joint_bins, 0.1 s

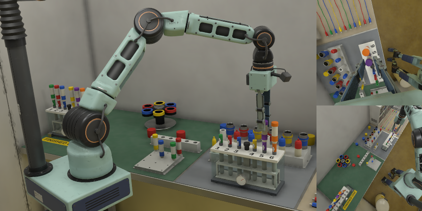R joints 0 41 -47 76 29 75 27, 533 -272 1102, 1 -1 -100, -96 -28 -1, 32. Torso joints 408. Base. Camera -589 -1055 1640, 62 72 -32, 74 -67 -7

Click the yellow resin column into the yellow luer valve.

128 128 128 127 128 129 128 60 128 128 128 128
